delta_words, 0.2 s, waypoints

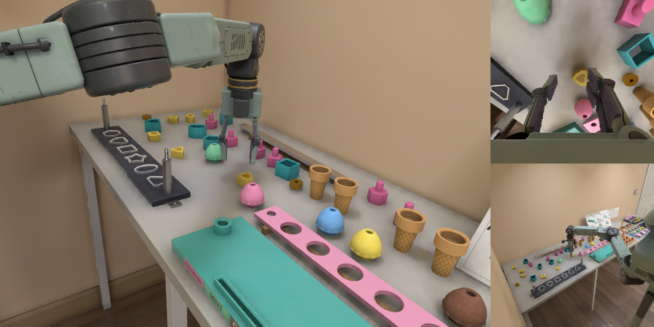R 3 297 726, 0 100 0, 100 0 1, 52. Base. Camera 370, 2 41 91, 100 -6 0

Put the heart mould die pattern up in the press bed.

R right 8 down 16 near 6 tipaway 0 B500500500
